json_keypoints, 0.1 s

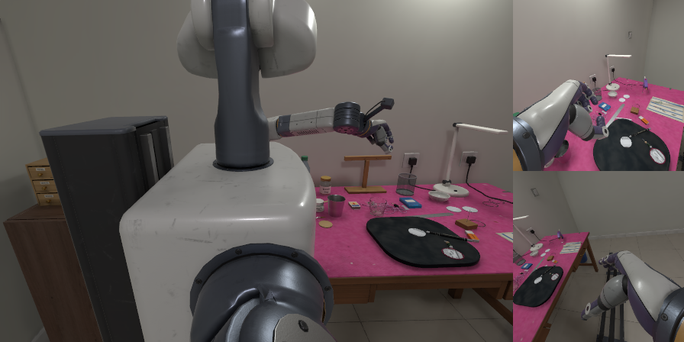R 508 -66 305, 10 74 -67, 99 -12 2, 96, tips 15 -12 123, 21 106 124, 4 106 125, -13 107 122, -28 104 102. L 501 461 345, 64 -2 -77, -45 -82 -35, 14, tips 17 -27 107, 17 -68 108, 6 -43 74, -10 -40 66, -22 -39 60. Base. Camera 70 -315 533, -1 95 -32, 100 0 -3
{"right": {"points": [496.5, -154.2, 385.3, 450.5, -59.1, 304.0, 565.7, -72.5, 306.0], "thumb": [14.9, -12.0, 123.1], "index": [21.1, 105.6, 124.2], "middle": [3.9, 106.3, 125.3], "ring": [-12.6, 106.7, 121.6], "little": [-28.2, 104.3, 102.2]}, "left": {"points": [424.3, 462.9, 437.5, 493.4, 446.8, 339.2, 508.7, 474.8, 351.3], "thumb": [17.1, -26.6, 106.5], "index": [17.3, -68.2, 107.9], "middle": [6.0, -43.2, 74.0], "ring": [-9.8, -40.1, 66.0], "little": [-21.6, -39.3, 59.7]}, "base": [0.0, 0.0, 0.000]}

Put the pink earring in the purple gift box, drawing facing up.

{"right": {"points": [496.3, -154.4, 385.3, 450.2, -59.2, 304.2, 565.4, -72.5, 306.0]}, "left": {"points": [467.3, 451.1, 415.0, 526.5, 434.9, 310.6, 545.6, 458.4, 322.9], "thumb": [16.6, -26.9, 105.5], "index": [17.8, -61.9, 105.4], "middle": [6.0, -43.2, 72.9], "ring": [-9.8, -40.1, 64.9], "little": [-21.1, -39.3, 58.7]}}
